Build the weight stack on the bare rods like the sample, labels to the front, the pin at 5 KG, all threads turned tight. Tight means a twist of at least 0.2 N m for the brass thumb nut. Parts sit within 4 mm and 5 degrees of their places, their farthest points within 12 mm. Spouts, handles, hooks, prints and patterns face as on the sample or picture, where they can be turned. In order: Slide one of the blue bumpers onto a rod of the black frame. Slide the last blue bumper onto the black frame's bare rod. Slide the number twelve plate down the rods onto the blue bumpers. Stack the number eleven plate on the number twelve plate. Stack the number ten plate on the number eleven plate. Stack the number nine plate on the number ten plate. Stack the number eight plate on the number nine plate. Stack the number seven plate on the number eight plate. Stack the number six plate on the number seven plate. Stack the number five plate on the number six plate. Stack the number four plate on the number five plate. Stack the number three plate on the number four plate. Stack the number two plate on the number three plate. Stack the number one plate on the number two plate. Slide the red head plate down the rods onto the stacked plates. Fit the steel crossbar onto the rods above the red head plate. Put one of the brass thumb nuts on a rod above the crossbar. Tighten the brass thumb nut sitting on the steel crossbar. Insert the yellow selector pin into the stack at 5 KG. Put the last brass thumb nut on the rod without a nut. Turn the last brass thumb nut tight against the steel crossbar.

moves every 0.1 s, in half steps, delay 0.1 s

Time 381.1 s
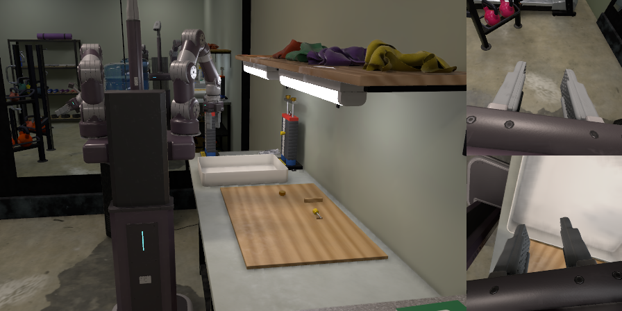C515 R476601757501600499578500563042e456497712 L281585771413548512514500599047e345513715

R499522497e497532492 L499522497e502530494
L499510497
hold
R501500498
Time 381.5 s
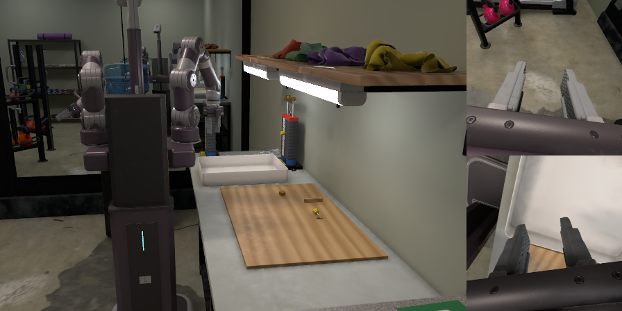C515 R476605757501600500578500563042e456501710 L281589771413548512514500599047e345516714

hold
hold
R513510484500502500500
R530522469499504497500
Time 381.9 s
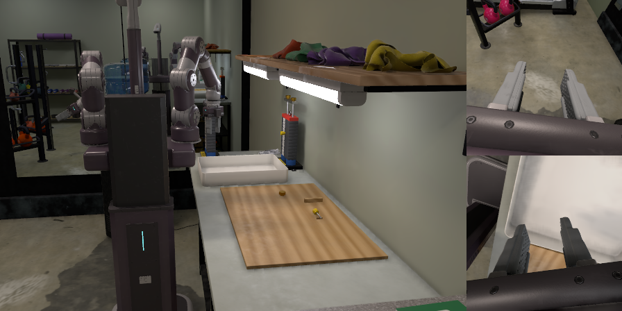C515 R476605757501600500578500563042e456501711 L281589771413548512514500599047e345516714

R550536449500506496500
R567546434498508493500
R579552421498508493500
R583552417498508493500
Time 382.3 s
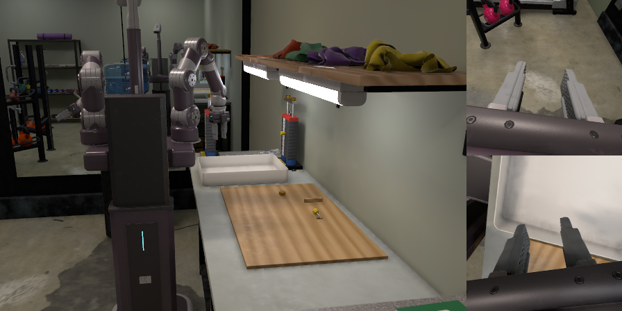C515 R486612748503600499581498559042e460503711 L281589771413548512514500599047e345516714

R585548411497510492500
R586542409495512491500
R586540409495512491500
R586538407493510491500
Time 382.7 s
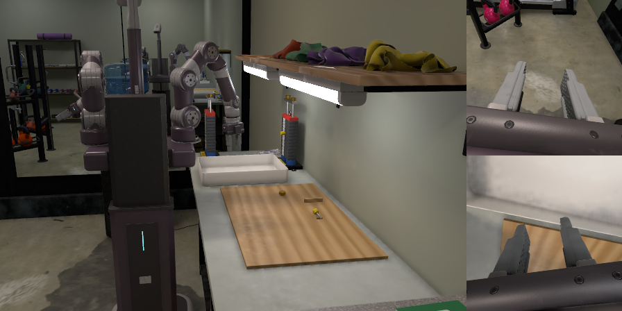C515 R507624728507600496585496552042e475508709 L281589771413548512514500599047e345516714

R587534405493510491500
R586532403493510491500
R583528400492512493500
R583526400490512494500
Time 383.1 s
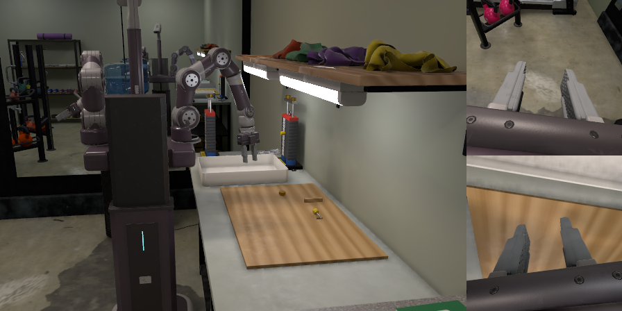C515 R525632708511599492589494546042e489515702 L281589771413548512514500599047e345516714

R581524399490512494500
R582522397490512494500
R581518394490512494500
R579516394487512495500
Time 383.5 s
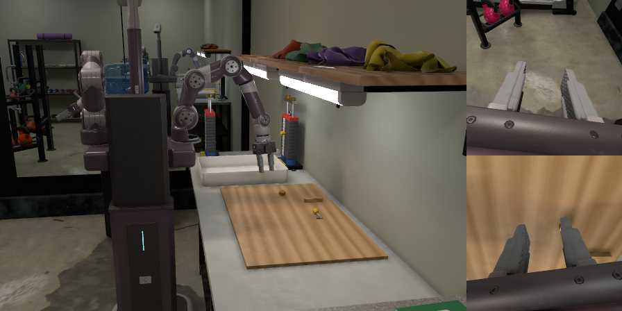C515 R543637687513598485592494538042e500524693 L281589771413548512514500599047e345516714

R578512391487512495500
R576510390488514497500
R574506390488514497500
R574504390486514499500
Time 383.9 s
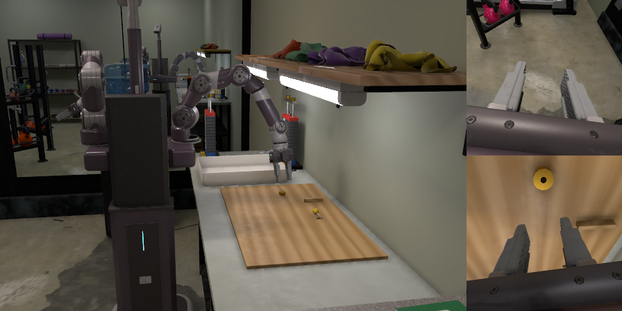C515 R560640665512596476595495530042e509533683 L281589771413548512514500599047e345516714

R573498387486514499500
R569494385487514499500
R567490387487514501500 L498500499
R559492394486514503500
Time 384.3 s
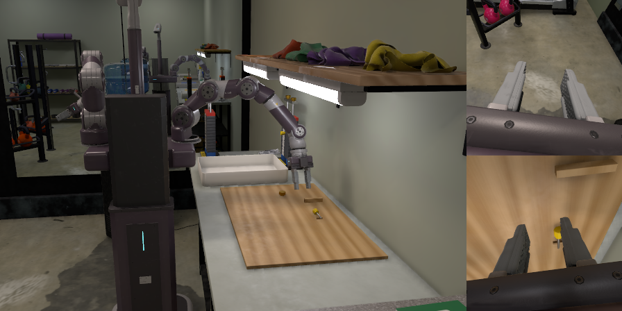C515 R575640641508594467598498520042e517547673 L281589771413548512514500599047e345516714

R541516424489510500500
R524544456494506500500
R510552480
R502544494
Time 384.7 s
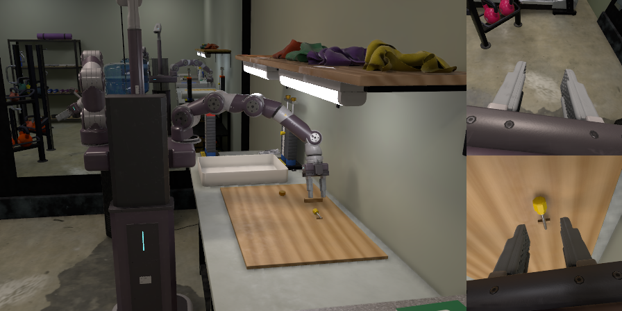C515 R583646628504592462599501513042e522563668 L281589771413548512514500599047e345516714

R500524500
hold
hold
hold
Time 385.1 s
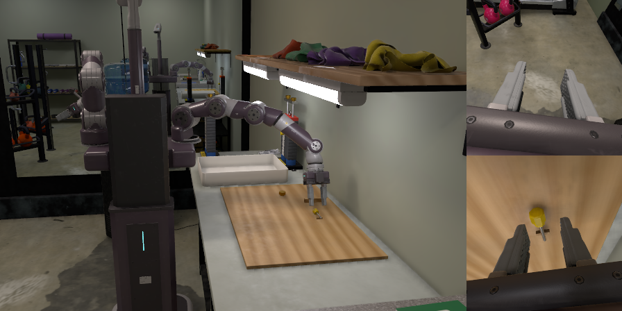C515 R583650627505592461599501513042e522566668 L281589771413548512514500599047e345516714

hold
R497498501
R497498503
hold
R497498503
hold
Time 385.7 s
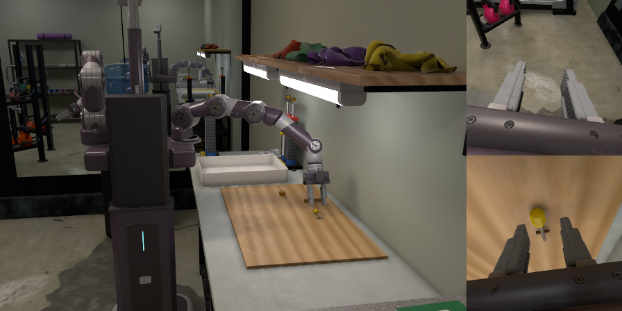C515 R583650628505592461599501513042e522565669 L281589771413548512514500599047e345516714

hold
hold
R494500500498500499500
R492502499496500499500
R491504501496500499500
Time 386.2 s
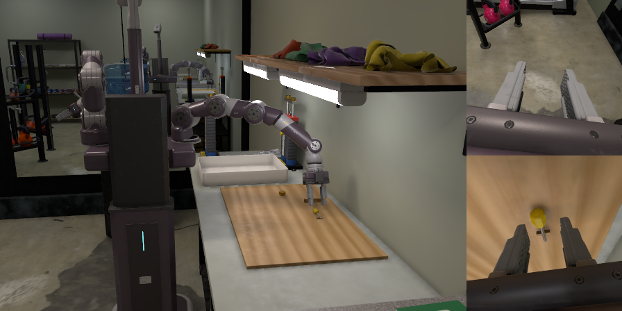C515 R582651628505592460599501513042e522565669 L281589771413548512514500599047e345516714

R492506499
R494508500498500499500
R496510500
R496510500
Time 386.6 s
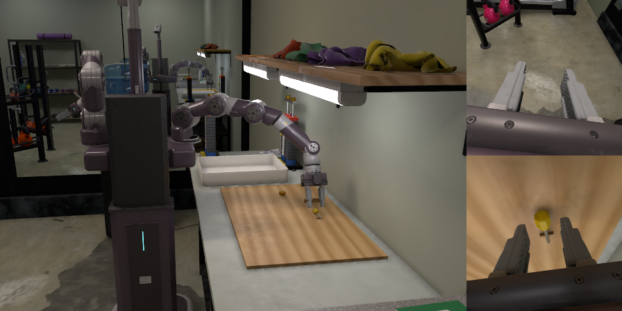C515 R582653627506591458599500513042e522565669 L281589771413548512514500599047e345516714

R497510501
R498508499
R498508499
R498508499
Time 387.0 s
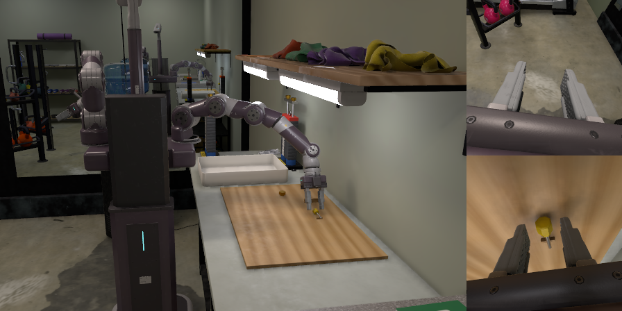C515 R581655627505591458599500513042e522567669 L281589771413548512514500599047e345516714

R497510501
R497506501
hold
hold
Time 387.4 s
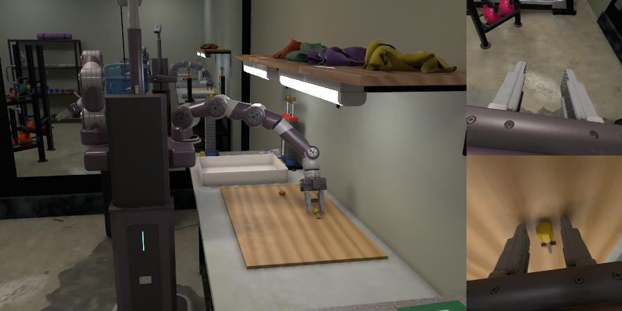C515 R581657627506591458599500513042e522569669 L281589771413548512514500599047e345516714

R497498501500500500460
hold
hold
hold
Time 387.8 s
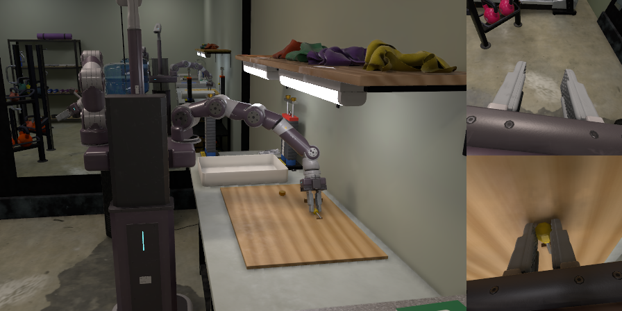C515 R581657627505591458599500513020e522569669 L281589771413548512514500599047e345516714

R500494500
R500476500
R498454499
R497444501
R497448501
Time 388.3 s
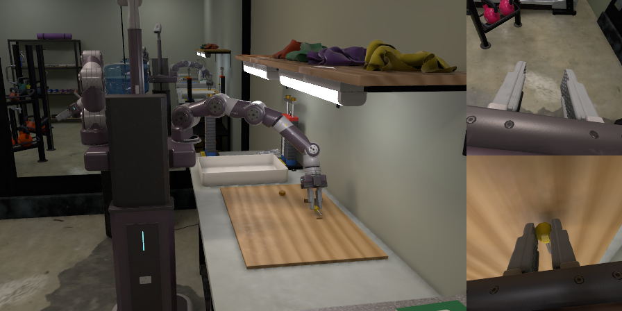C515 R581651627506591458599500513020e521562669 L281589771413548512514500599047e345516714

R497466501
hold
hold
hold
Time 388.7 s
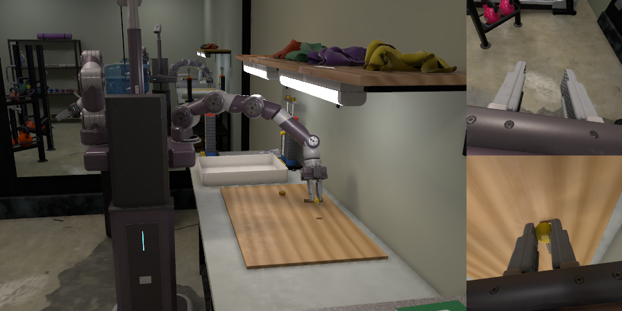C515 R581646627505591458599500513020e521559669 L281589771413548512514500599047e345516714

R484492517498496499500
R466488538498488499500
R443484563500480500500
R426482584500474500500
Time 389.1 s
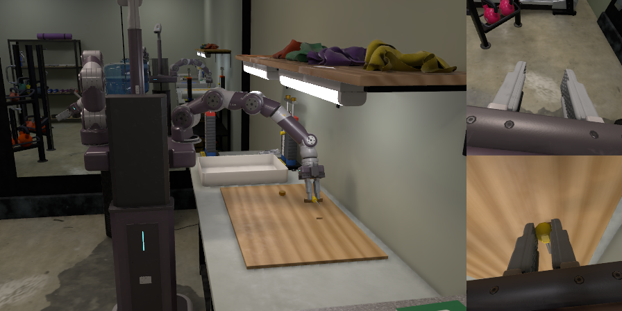C515 R578645631508590458598500517020e519554671 L281589771413548512514500599047e345516714

R416480598500470500500
R413480605501470503500
R413480605501470503500e446434554
R413480605501468503500
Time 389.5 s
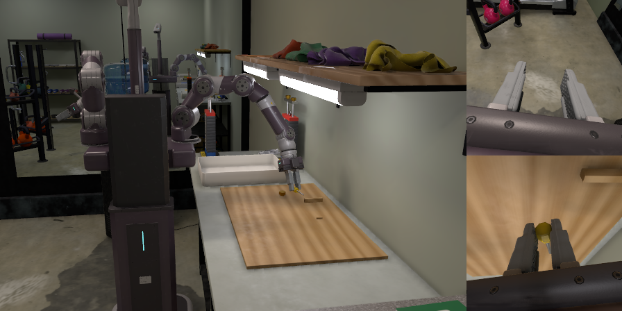C515 R559641653518590460592500540020e505533684 L281589771413548512514500599047e345516714

R413482605501468503500
R413484605501468503500
R415482606502468501500
R415482606502470501500
